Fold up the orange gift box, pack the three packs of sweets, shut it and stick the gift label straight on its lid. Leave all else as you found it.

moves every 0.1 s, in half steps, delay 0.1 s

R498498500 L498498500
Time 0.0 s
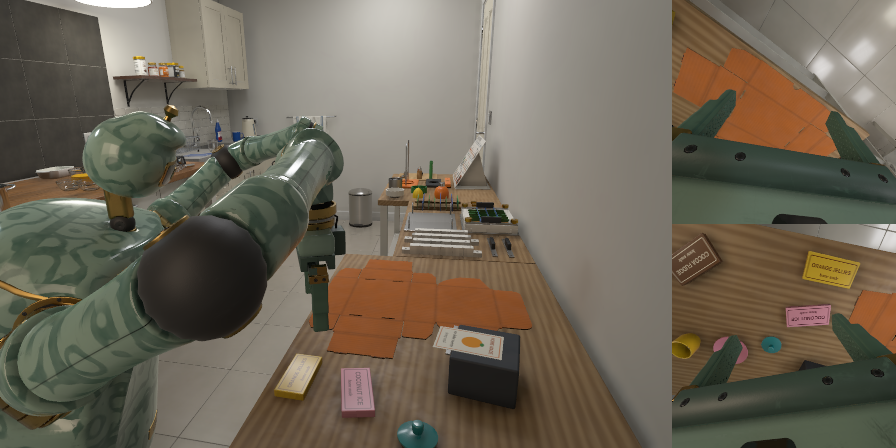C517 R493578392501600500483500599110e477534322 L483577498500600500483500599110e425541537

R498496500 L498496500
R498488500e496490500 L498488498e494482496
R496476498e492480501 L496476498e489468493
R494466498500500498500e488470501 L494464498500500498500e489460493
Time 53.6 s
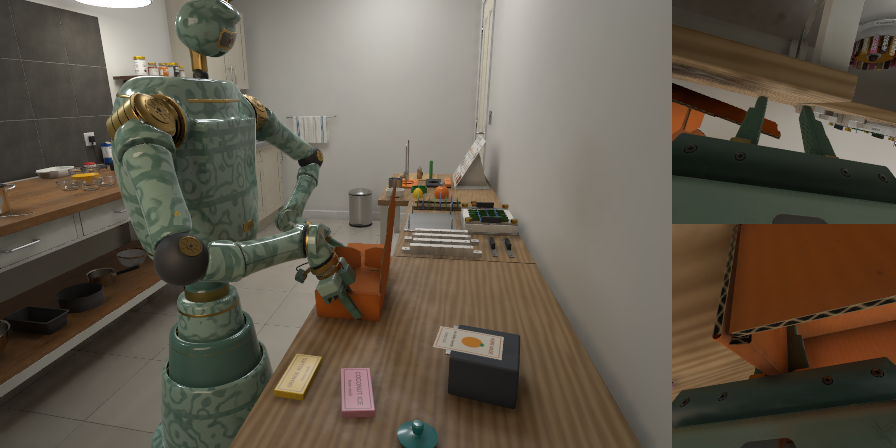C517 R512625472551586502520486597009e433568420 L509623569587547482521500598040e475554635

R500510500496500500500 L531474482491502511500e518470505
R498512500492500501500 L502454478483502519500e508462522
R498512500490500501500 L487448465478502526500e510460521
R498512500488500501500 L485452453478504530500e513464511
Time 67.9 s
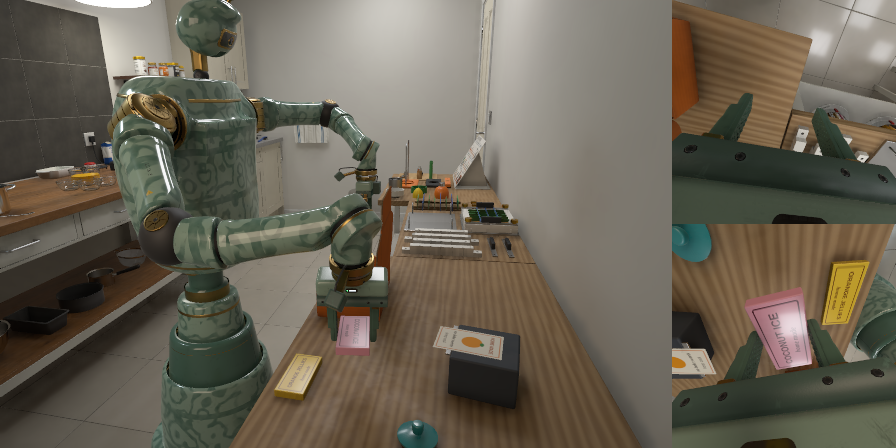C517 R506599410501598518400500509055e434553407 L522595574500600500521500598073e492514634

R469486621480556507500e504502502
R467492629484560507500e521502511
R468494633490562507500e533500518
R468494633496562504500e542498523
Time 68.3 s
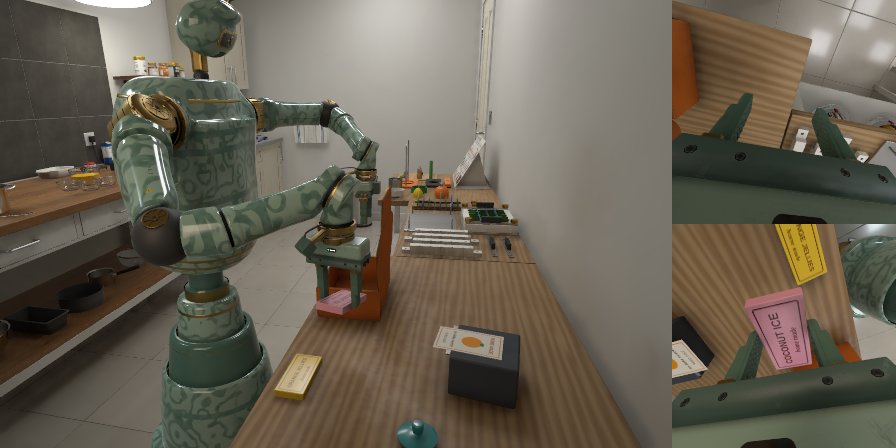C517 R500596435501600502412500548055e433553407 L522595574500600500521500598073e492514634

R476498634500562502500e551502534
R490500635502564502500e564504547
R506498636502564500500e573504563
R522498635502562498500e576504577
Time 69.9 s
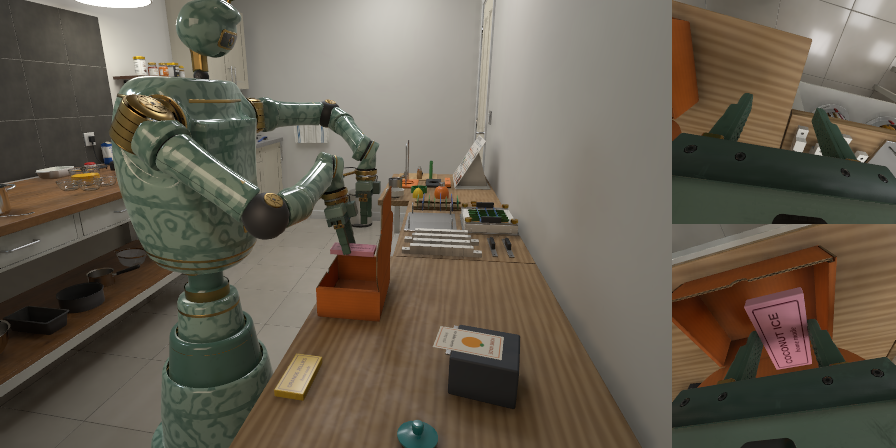C517 R509599511524597495521500598055e465557450 L522595575500600500521500598073e492514634

R516562497
R506566500
R504564500
R502556500
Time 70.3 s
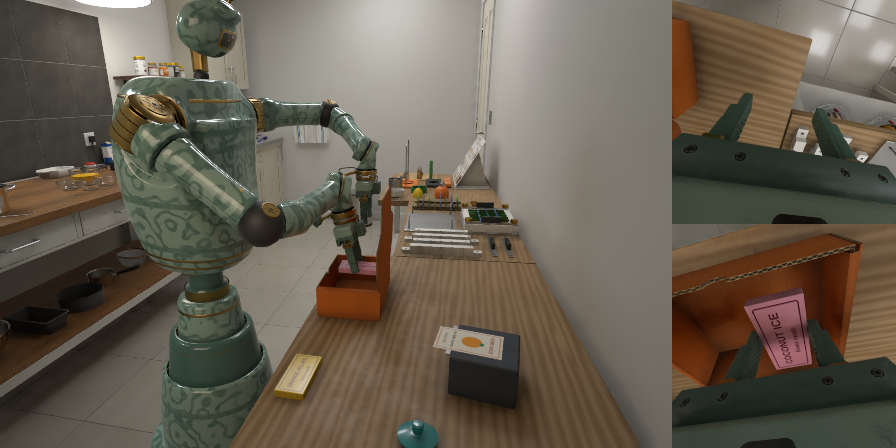C517 R513613511523597495520500598055e462562452 L522595574500600500521500598073e492514634

R500544500
R498534500
R498526500
R498516500
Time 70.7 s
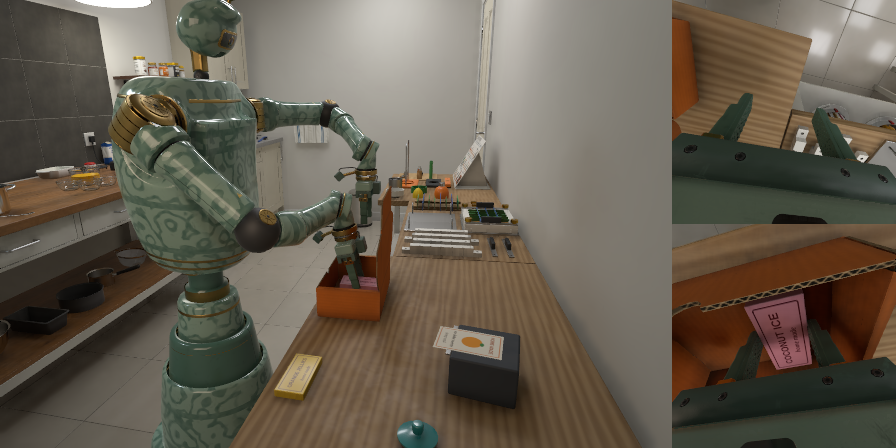C517 R513623511524597495520500598055e459566454 L522595574500600500521500598073e492514634

hold
hold
R500500498500500500518
hold
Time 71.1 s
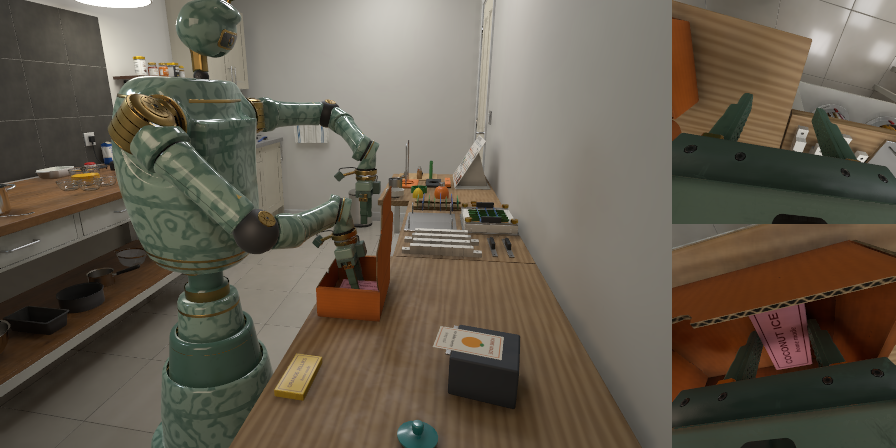C517 R513625511524597495520500598055e459566455 L522595574500600500521500598073e492514634

hold
hold
R500494500
R500472500
R498446500
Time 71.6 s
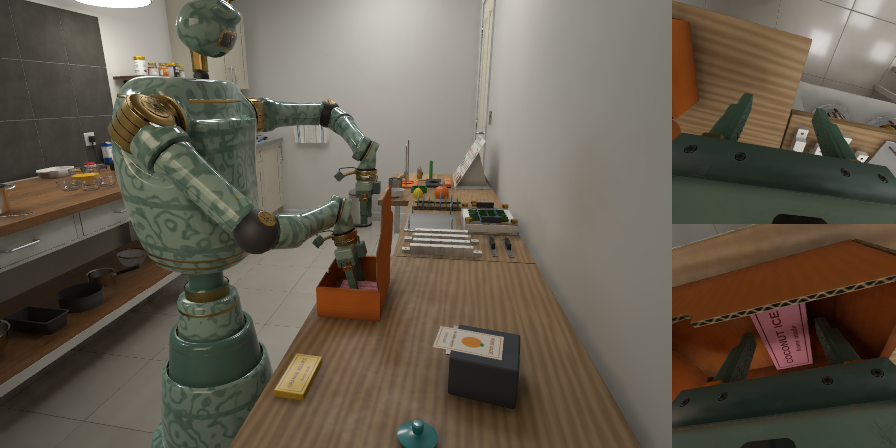C517 R513625511524597495520500598073e459566455 L522595574500600500521500598073e492514634

R494424500
R492412501
R489410491500502502500e522464478
R484418473500504506500
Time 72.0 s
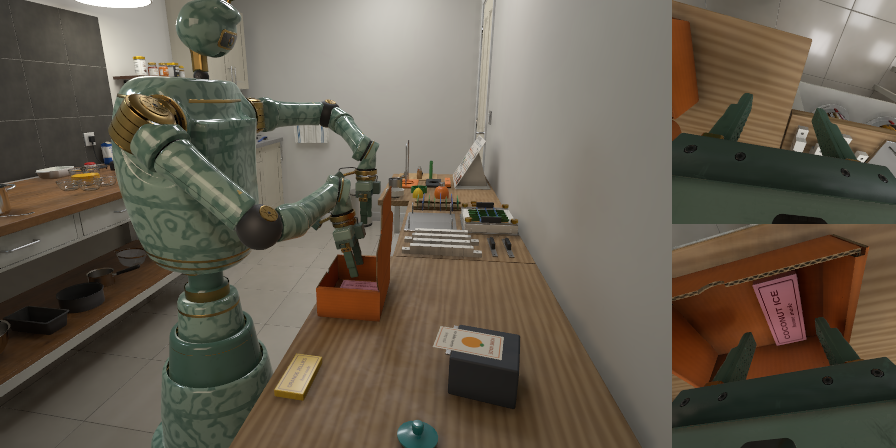C517 R512610511524597496520500598073e461562452 L522595574500600500521500598073e492514634

R480440443501508510500
R478462415503514514500
R476480391505518518500
R475490377505520520500
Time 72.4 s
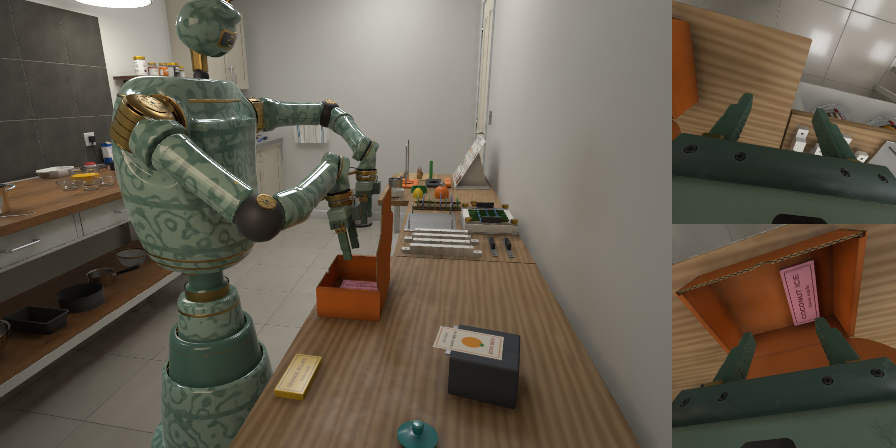C517 R509597500518598496526499597073e463555441 L522595575500600500521500598073e492514634

R473496372505522518500e449484407
R473498372505522516500e440486414
R472500370503522512500e434484419
R472500370503522508500e430480425
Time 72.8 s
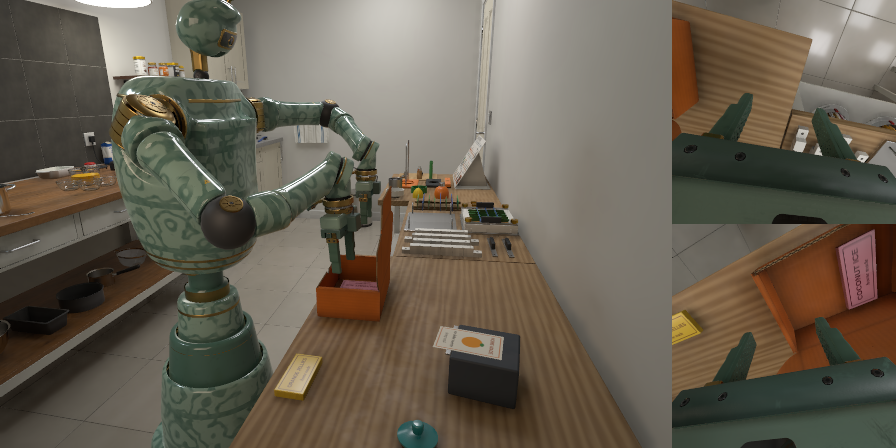C517 R503595473506600499541499591073e452552421 L522595574500600500521500598073e491514634

R473500372500520506500e429480431
R473500372500520506500e430478441
R475500372500522504500
R475500374500522502500
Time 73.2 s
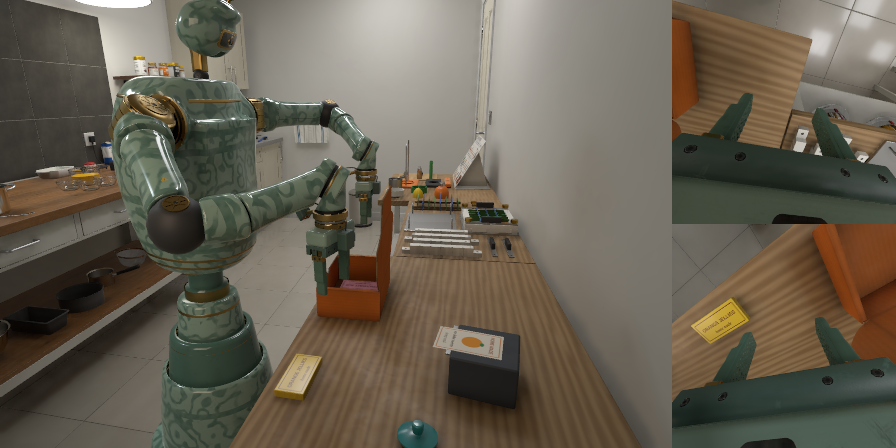C517 R497595445501600500554500584073e437547406 L522595574500600500521500598073e491514634

R473500374500522500500
R473500372498520500500
R475500372496520498500
R475500372496522496500
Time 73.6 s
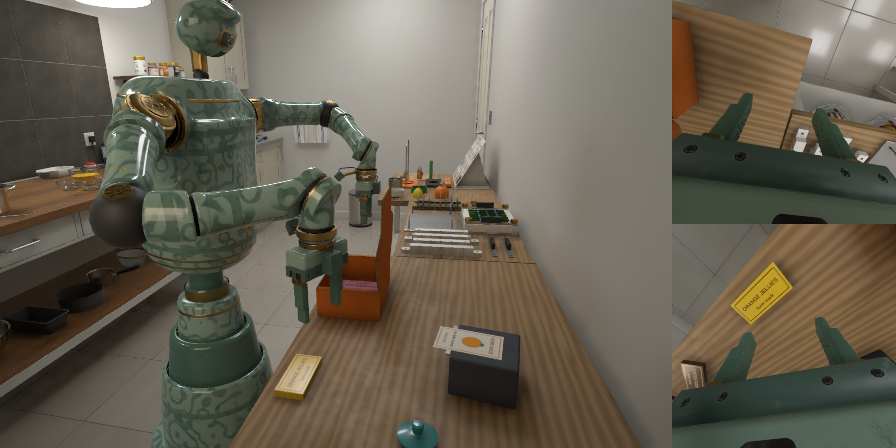C517 R491595418500600500567500574073e422541397 L522595574500600500521500598073e492514634

R473500372494522494500
R473500372492520495500
R474502370487520491500
R474504370481522487500
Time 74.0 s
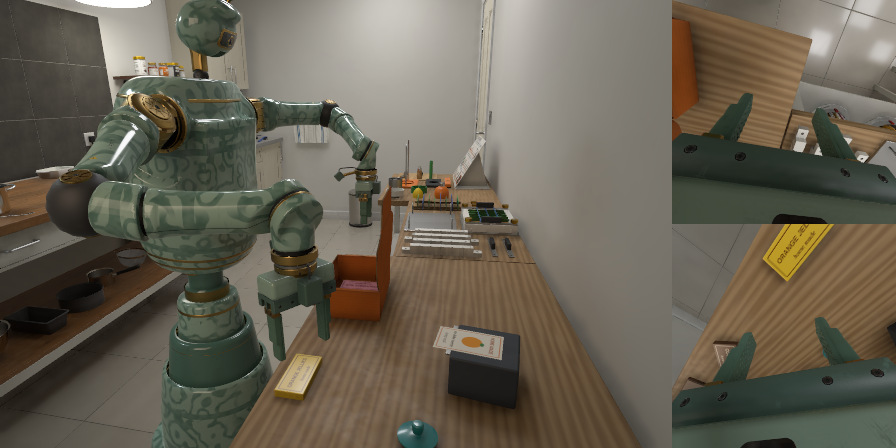C517 R486595390503600496578500563073e412535393 L522595574500600500521500598073e491514634

R472506368473522484500
R472508366467522482500
R472510366464522481500
R473510376464522481500
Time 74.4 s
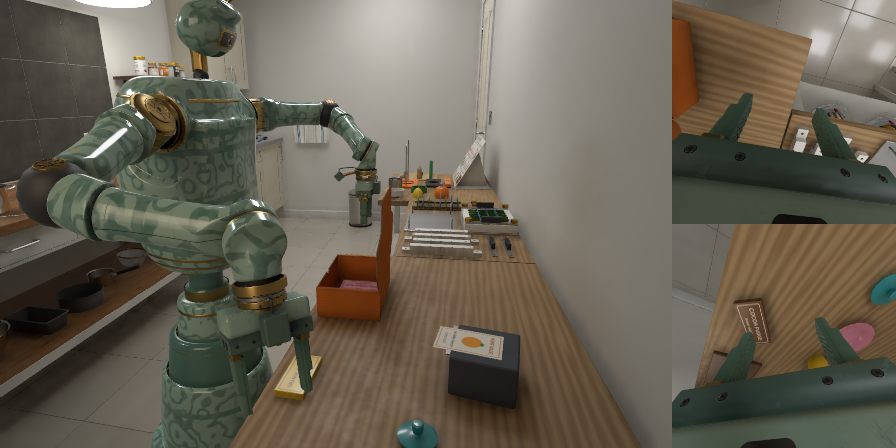C517 R480597361512597478587501549073e404531391 L522595574500600500521500598073e492514634

R484506423475514486500
R496502474
hold
R500498502
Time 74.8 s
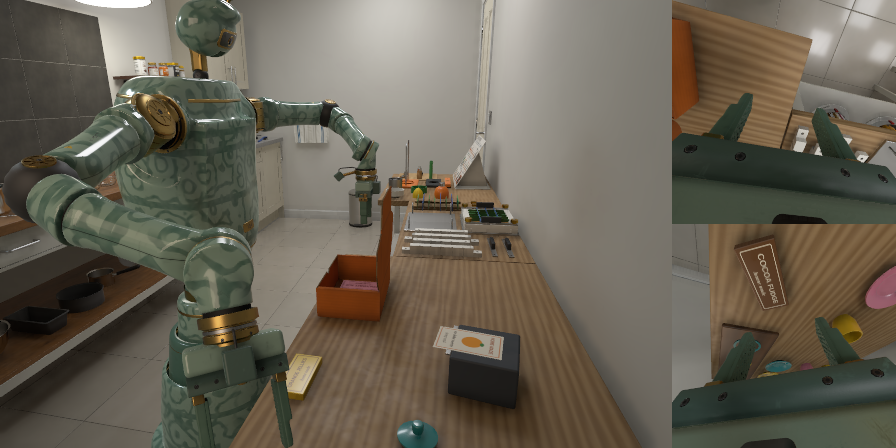C517 R476598343517590460592500540073e401530391 L522595574500600500521500598073e492514634

R498504500
R492530499
R486558495500502500500
R481570493
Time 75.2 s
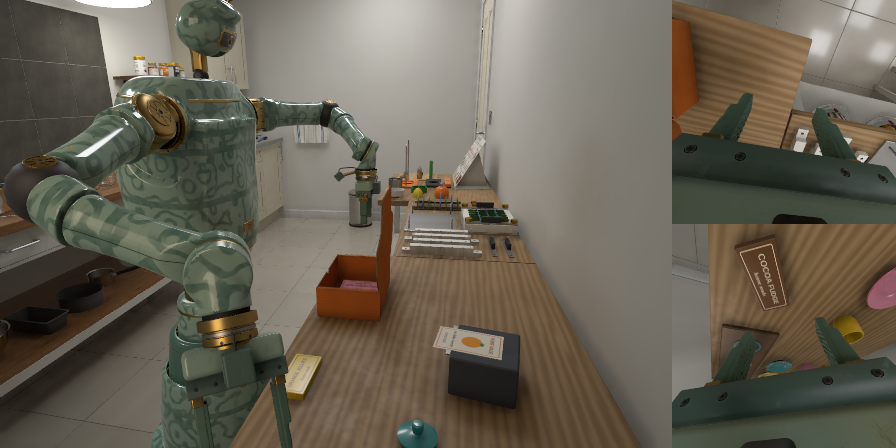C517 R475600343518590460592500540073e401531391 L522595574500600500521500598073e492514634

R484568495
R486558495
R492548497500502500500
R496540500
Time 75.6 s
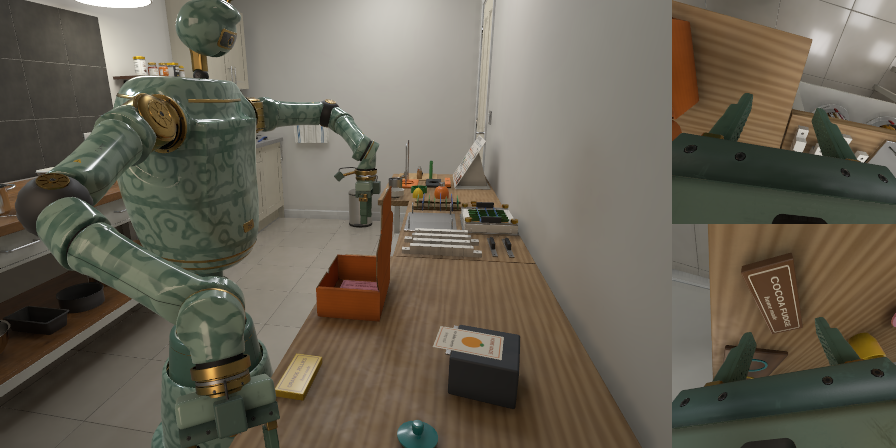C517 R472614342517590460592500539073e402537393 L522595574500600500521500598073e492514634

R498534500
R498532500
R500530500
R500518502
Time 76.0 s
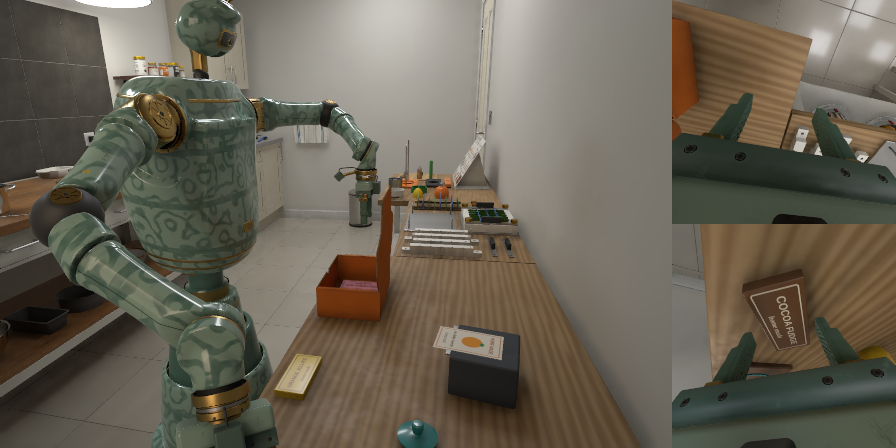C517 R471623342517590460592500538073e405542395 L522595574500600500521500598073e492514634

hold
hold
hold
R500500500500500500497
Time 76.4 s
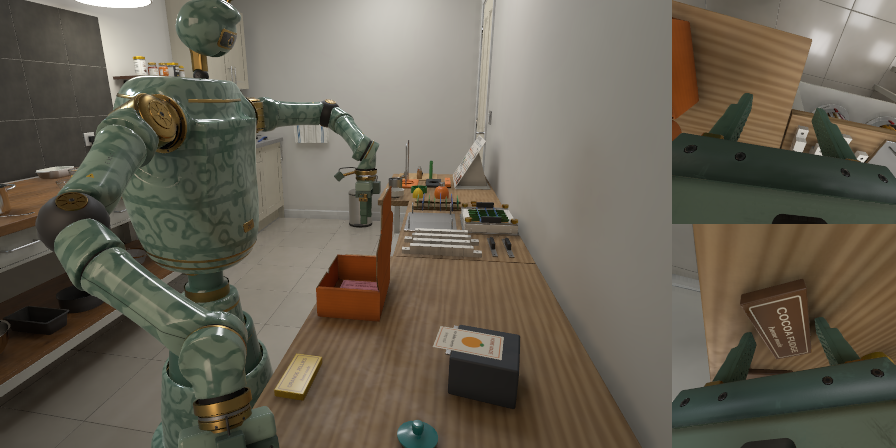C517 R471625342517590460592500538073e406544395 L522595574500600500521500598073e492514634

hold
R500498500500500500497
hold
R498498500500500500497
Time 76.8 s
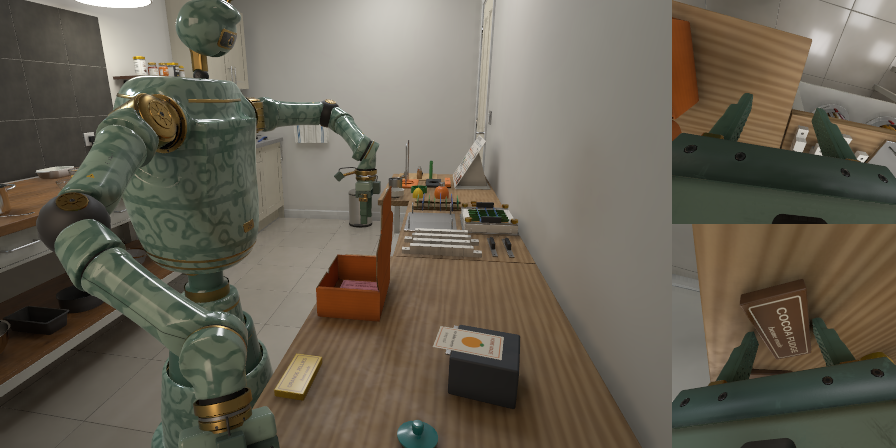C517 R472626342517590460592500538067e406544395 L522595574500600500521500598073e492514634

hold
R500500500500500500497
hold
R500500500500500500497
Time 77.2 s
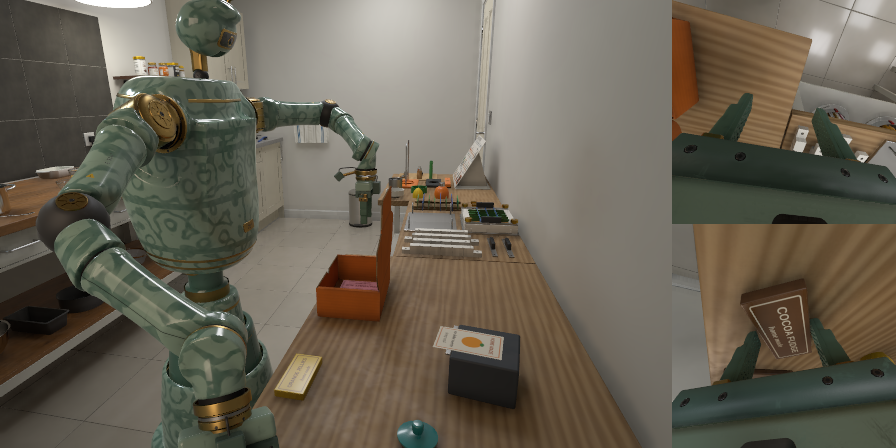C517 R471626342516590460592500538061e406544395 L522595574500600500521500598073e492514634

hold
R498498500500500500497
hold
R500500500500500500497
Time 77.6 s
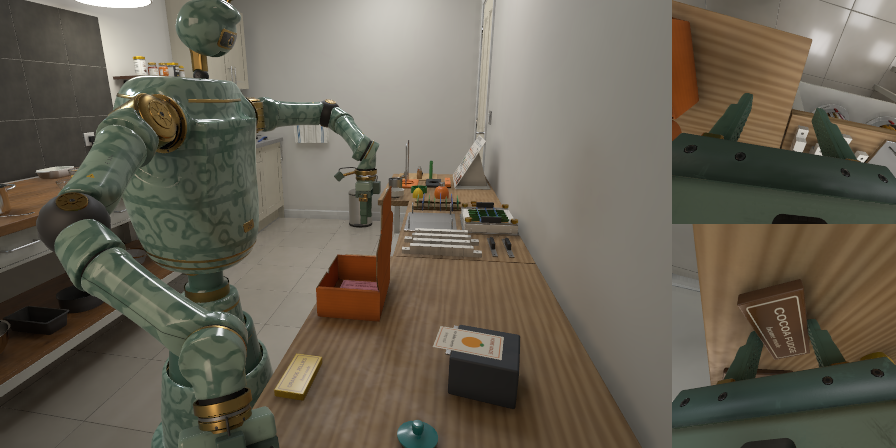C517 R471626342516590460592500538055e406544395 L522595574500600500521500598073e492514634

R500500500
R500496500500500498497
R500482500
R500462500500500500500
R500436502
